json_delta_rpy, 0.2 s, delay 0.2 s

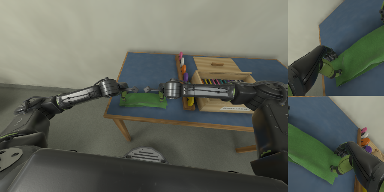R 456 -57 23, 0 0 -100, 100 6 0, 45, tips 15 17 124, 21 77 126, 4 77 125, -13 78 122, -28 80 110. L 439 163 22, 0 -2 -100, -100 -6 0, 45, tips 15 -17 124, 21 -77 126, 4 -77 125, -13 -77 122, -27 -79 109. Base. Camera 95 9 513, 59 6 -81, 11 -99 0

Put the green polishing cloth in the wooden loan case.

{"right": {"position": {"x": 0.0, "y": 0.1, "z": -3.6}}, "left": {"position": {"x": 0.9, "y": 0.6, "z": -3.5}, "grip": 0.47}}
